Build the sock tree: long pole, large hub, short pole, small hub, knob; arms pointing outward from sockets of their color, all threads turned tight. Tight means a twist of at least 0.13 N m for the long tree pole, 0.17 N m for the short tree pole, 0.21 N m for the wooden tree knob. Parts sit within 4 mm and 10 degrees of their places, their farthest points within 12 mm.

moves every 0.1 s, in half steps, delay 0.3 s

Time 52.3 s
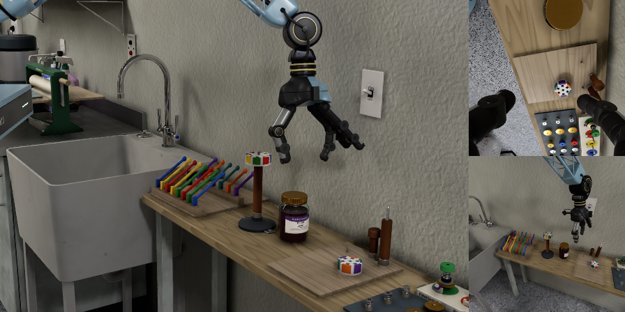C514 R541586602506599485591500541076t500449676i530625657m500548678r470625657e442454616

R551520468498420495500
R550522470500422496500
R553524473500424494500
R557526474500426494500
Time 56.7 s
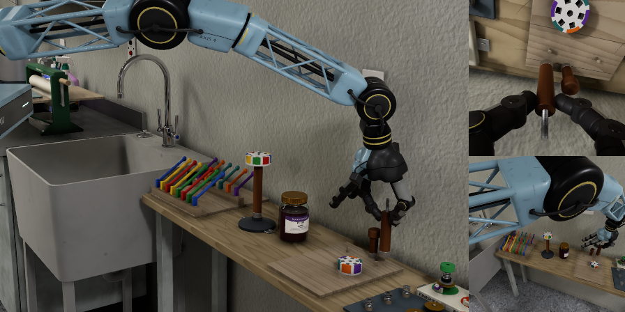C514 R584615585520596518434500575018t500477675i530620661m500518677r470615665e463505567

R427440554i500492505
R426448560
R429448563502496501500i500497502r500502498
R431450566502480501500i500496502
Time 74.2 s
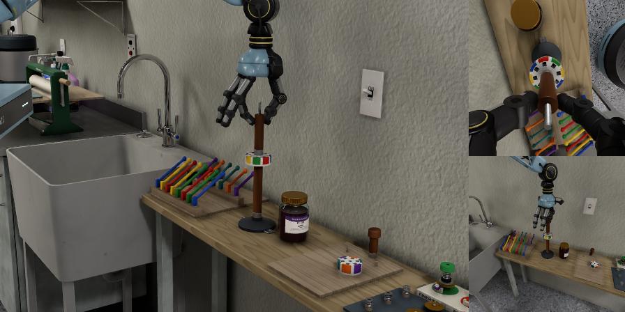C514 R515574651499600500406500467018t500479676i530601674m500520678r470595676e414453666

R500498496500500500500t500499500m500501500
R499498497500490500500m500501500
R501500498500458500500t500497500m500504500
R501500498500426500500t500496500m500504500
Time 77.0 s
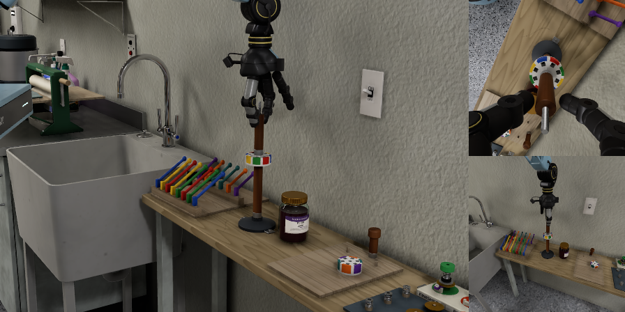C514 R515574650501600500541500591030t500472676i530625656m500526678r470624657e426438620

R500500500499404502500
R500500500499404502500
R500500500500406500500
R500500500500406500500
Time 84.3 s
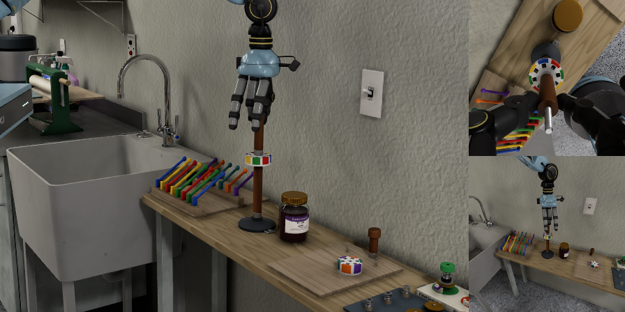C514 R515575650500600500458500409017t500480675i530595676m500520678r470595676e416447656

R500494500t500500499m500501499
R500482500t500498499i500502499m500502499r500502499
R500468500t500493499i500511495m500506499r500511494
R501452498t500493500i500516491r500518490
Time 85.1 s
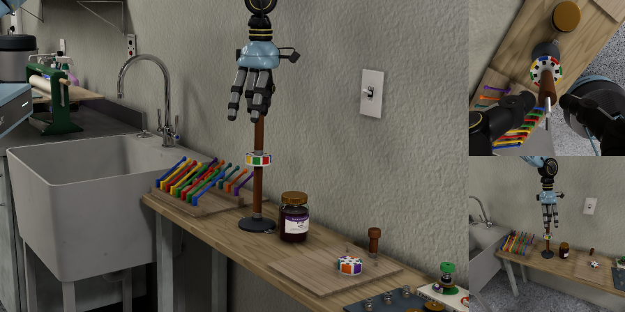C514 R515568650500600500458500409031t500473675i530603672m500526678r470604672e414444655

Ri500504496
Rr500505496
Ri500502498
R497500503500496500500t500502500m500497500
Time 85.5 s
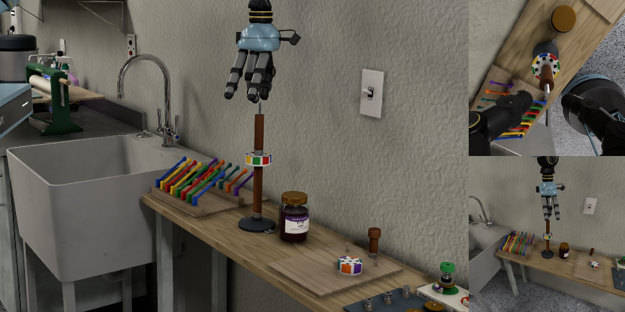C514 R515558650500600500458500409034t500471676i530623659m500528678r470620661e411440653

R486496514500482500500t500505500i500505496m500494500
R474490531498464499500
R459486547494440498500t500505500m500494500
R449488556493420497500t500505500m500494500
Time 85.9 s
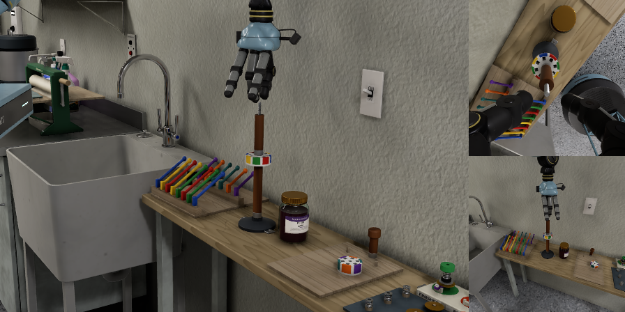C514 R515558650500600500459500409033t500471676i530621660m500527678r470624658e411440653

R449498558491410496500t500505500e452468497
R452506555491406495500t500501500m500498499e458472493
R456520550494406493500t500506498i500498501m500489496r500498502e470474484
R461532541496406492500t500501500i500500499m500499500r500499500e481478478
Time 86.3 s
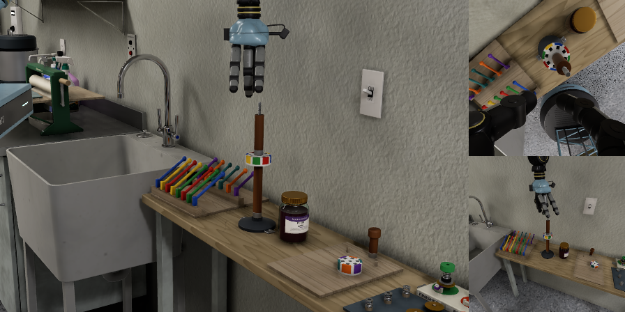C514 R507556659502600497499497400021t500476676i530625657m500521679r470625657e403435652

R468540533498408493500t500503499i500499500m500495499
R472544528500412494500t500508497i500496504m500489496r500497503
R478546519502414494500t500500501i500501500m500503501r500505496
R482546513503416493500r500505496
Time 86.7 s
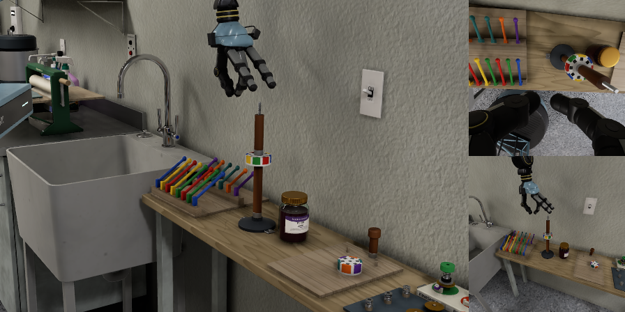C514 R498560670511599496564490424009t500481675i530623658m500513676r470624658e396429649

R486544510505422493500
R486542508504430495500t500498501i500501499
R488542504506434496500
R491540501505436498500
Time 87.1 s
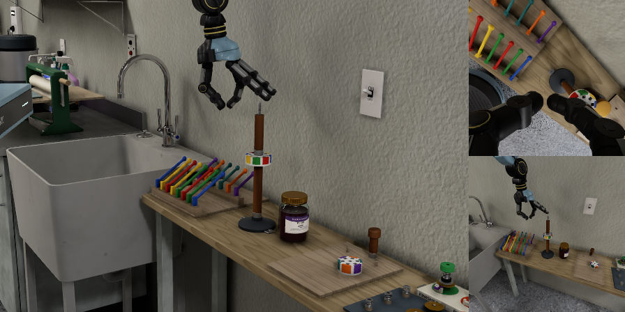C514 R493570675516599505597485479007t500483675i530624658m500513677r470623658e400427641

R492538499507438498500
R494536500507440498500
R494538498507440498500
R494540498506438500500
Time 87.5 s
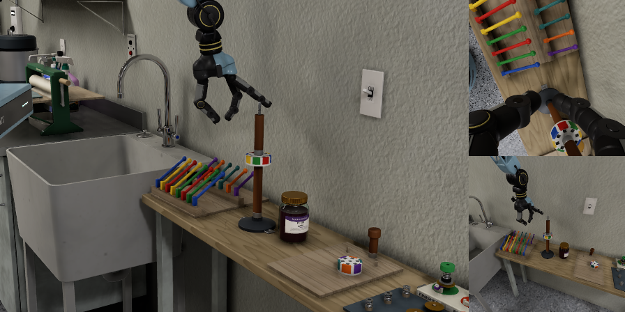C514 R490579676515598516594481529012t500481676i530624657m500517678r470624657e409428630

R494542498508436501500
R495548496508428501500
R491554495509418504500e580566436
R491562495509410505500
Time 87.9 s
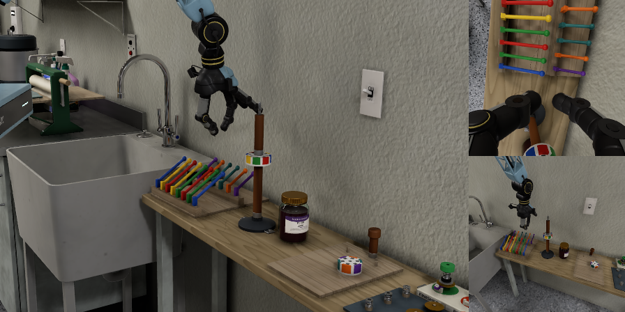C514 R488587677507597525571478567013t500481676i530625657m500517678r470624657e421433618

R491566495509408505500
R490570492508408507500
R488572491508408507500
R488574493505410508500
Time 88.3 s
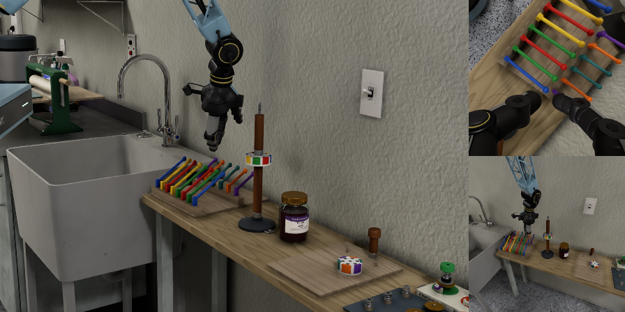C514 R486598677489595529521474594013t500481676i530625657m500517678r470625657e437446605

R486572493504416508500
R488560493500434506500
R491542495499458504500
R493526495499474502500
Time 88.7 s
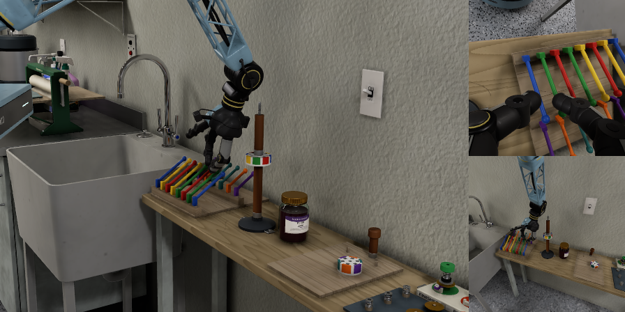C514 R483613675467592519458468585013t500481676i530625657m500517678r470625657e453468600

R495520496500482500500
R496512499500490500500
R498504499500496500500
hold
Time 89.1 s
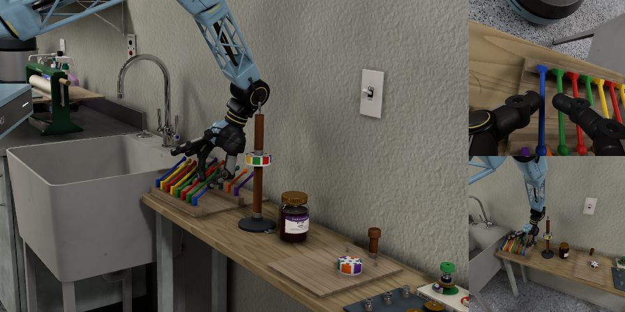C514 R481623673459591505431465563013t500481676i530625657m500517678r470625657e459480604

hold
R495510496500504500500
R489520489500506500500
R486526491
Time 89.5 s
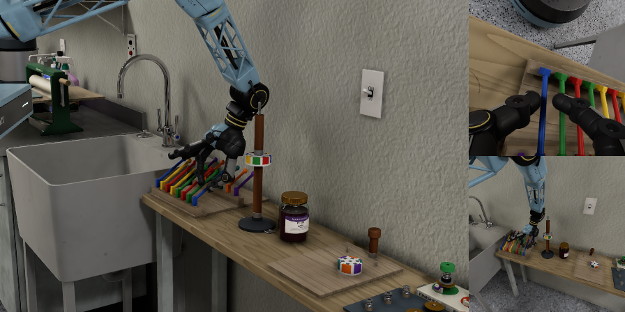C514 R481625673458591504428465560013t500481676i530625657m500517678r470625657e459481605

R490526498
R493518502
hold
hold
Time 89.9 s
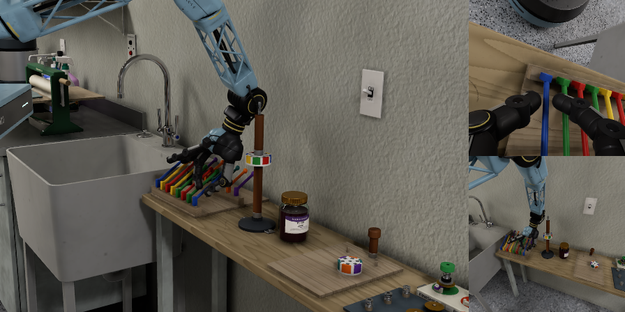C514 R479628671458591505430465562013t500481676i530625657m500517678r470625657e460482604

R499500497t500502500m500498500
R499502497498500499500t500505500m500495500
hold
R498500499t500505500m500495500
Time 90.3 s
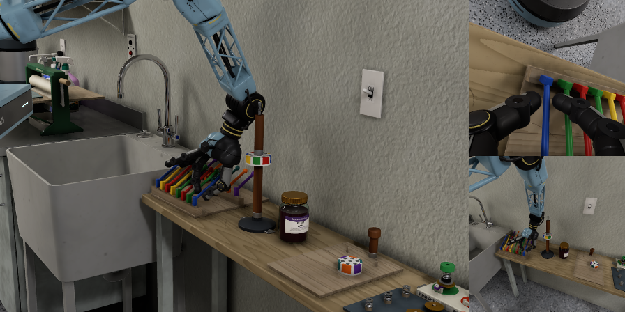C514 R478631671459591505430465562013t500481676i530625657m500517678r470625657e460483605

Rt500501500m500499500
R500496500t500507497i500497502m500488495r500498502
R500482500t500514493i500494505m500476488r500494505
R500464500t500520490i500493506m500468483r500493506
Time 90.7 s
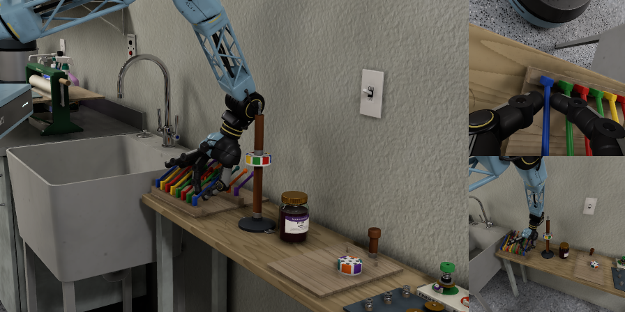C514 R478631671459591504429465562006t500485676i530625657m500514679r470625657e460483605

R507446498i500492506m500470483r500492506
R514430497t500519491i500492506m500470484r500492506
R522414498501506498500t500519491i500492506r500492506
R529402498501512498500i500492505r500492505
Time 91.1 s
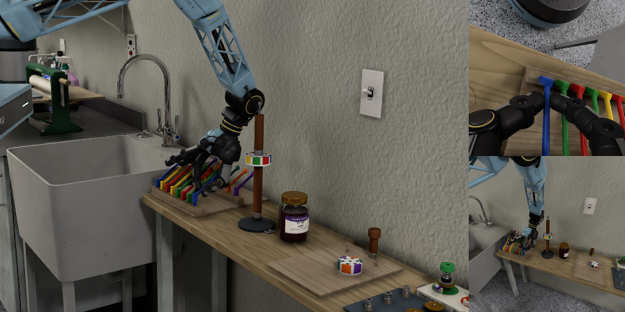C514 R478627671459591504429465562002t500486675i530620661m500512678r470620661e459480605

R534398496503526499500i500492505r500492505
R536398496503538497500i500492505r500492505
R538398495502546494500i500492505r500492505
R540400496503550493500i500492505r500492504
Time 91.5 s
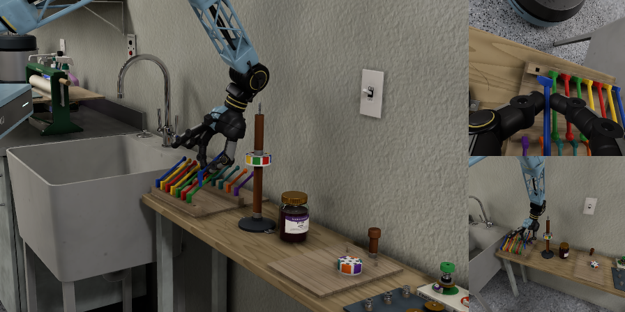C514 R482609671460592506432466565002t500486675i530611668m500511678r470611668e454469601

R544404495503552493500
R551406494502552494500
R559412492500550494500i500499500r500496502
R566420490500544494500
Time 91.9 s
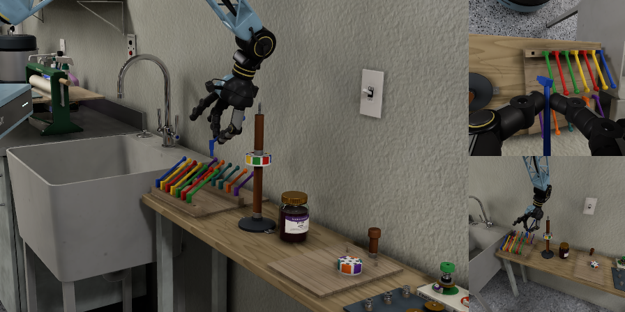C514 R490588670468593519454467583002t500486675i530601674m500511678r470601674e444455594

R575436483500532496500
R585454472499520497500i500498501
R586486464501510498500
R581514455
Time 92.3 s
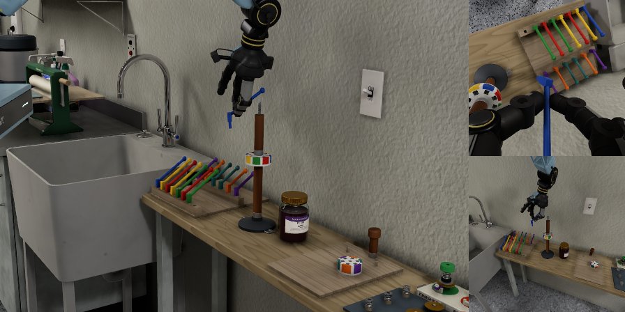C514 R503569669482594529486469594002t500486675i530598675m500511678r470596676e435444592

R567542446
R554562441
R534570444
R517566449
